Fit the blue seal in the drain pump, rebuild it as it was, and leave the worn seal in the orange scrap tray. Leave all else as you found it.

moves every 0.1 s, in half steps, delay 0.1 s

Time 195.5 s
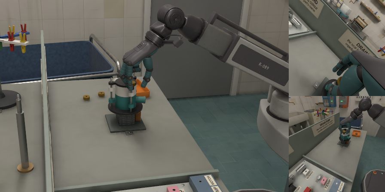C525 R501624538500600500409500460030t515525622i524570623m507570623r491532578l482532570e545584558

R452502558t500499500
R456500508t500499500
R488500449
R525500420
R545500448
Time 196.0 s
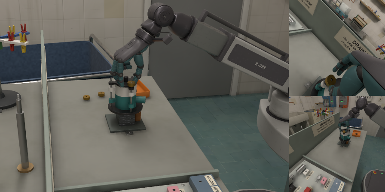C525 R494624540500600500409500460035t511520622i524570623m507570623r491532578l482532570e539584563

R541500500t503505500
R507500555t501502500
R472500582t500501500
R452502558
R455502509m499496499
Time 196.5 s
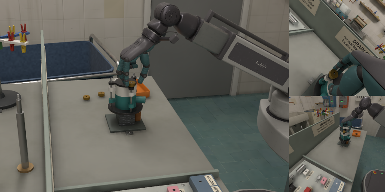C525 R497624546500600500409500460032t515525622i524574624m507571624r491532578l482532570e543584565

R488500449m499499500
R525498420
R545498448
R541500500t504505500
R507502555t501501500
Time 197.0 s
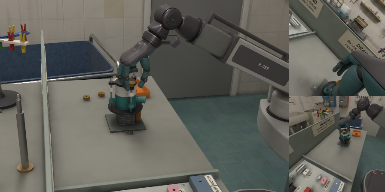C525 R499624536500600500408500460030t514524622i524570623m506570623r491532578l482532570e543584557

R474502582
R464502556
R474500512m500496498
R487500489i499496499m500499499
R494500494i500499500
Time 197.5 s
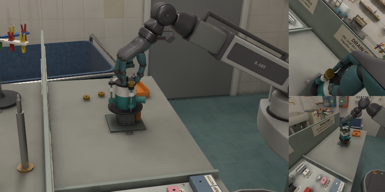C525 R495624546500600500409500460030t515525622i524570623m506569623r491532578l482532570e541584566

Rm500501500
hold
R496500502
R485500506
R479500500
R499500462
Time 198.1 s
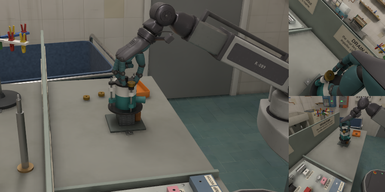C525 R494624545500600500408500460030t515525622i524570623m506570623r491532578l482532570e539584565

R529500427
R545500448
R540500499t504505499
R508500557
R473500583t500501500
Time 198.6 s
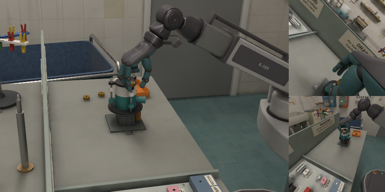C525 R500624536500600500408500460030t515524622i524570623m506570623r491532578l482532570e545585558

R454502557
R456502508m500496499
R488500449m500499500
R523498421
R545498448
